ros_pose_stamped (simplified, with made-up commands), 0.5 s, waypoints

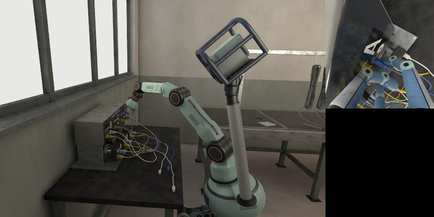R 597 -357 175, 44 -1 -90, -90 3 -44, 26, tips 0 28 102, 16 8 147, -14 9 146. Base. Camera 253 1047 599, 5 -97 -24, -100 -6 3
pose: {position: {x: 0.5973, y: -0.3566, z: 0.1752}, orientation: {x: -0.679, y: 0.699, z: -0.162, w: 0.157}}
gripper: {position: 0.0263}
thumb: {thumb_x: 0.0000, thumb_y: 0.0284, thumb_z: 0.1020}
index: {index_x: 0.0164, index_y: 0.0081, index_z: 0.1467}
middle: {middle_x: -0.0141, middle_y: 0.0092, middle_z: 0.1458}
base: {forward: 0.0000, left: 0.0000, turn_left: 0.000}

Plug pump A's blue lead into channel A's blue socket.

pose: {position: {x: 0.5793, y: -0.3587, z: 0.1682}, orientation: {x: -0.675, y: 0.676, z: -0.210, w: 0.207}}
gripper: {position: 0.0296}
thumb: {thumb_x: 0.0000, thumb_y: 0.0284, thumb_z: 0.1019}
index: {index_x: 0.0165, index_y: 0.0084, index_z: 0.1467}
middle: {middle_x: -0.0174, middle_y: 0.0110, middle_z: 0.1467}
